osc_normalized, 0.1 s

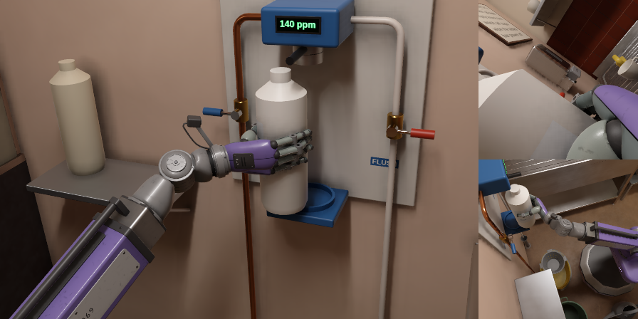R 652 -289 211, 96 -25 11, -25 -97 1, 93, tips 14 -7 122, 20 103 119, 3 99 124, -13 104 119, -30 105 96. Camera -309 -639 644, 81 38 -44, 40 -91 -6

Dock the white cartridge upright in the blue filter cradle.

[0.000, 0.000, 0.000, 0.000, 0.000, 0.000, -0.69, 0.000, 0.000, 0.000, 0.000, 0.000, 0.000, 0.000, 0.000, 0.000, 0.000, 0.000, 0.000, 0.000, 0.000, 0.000]
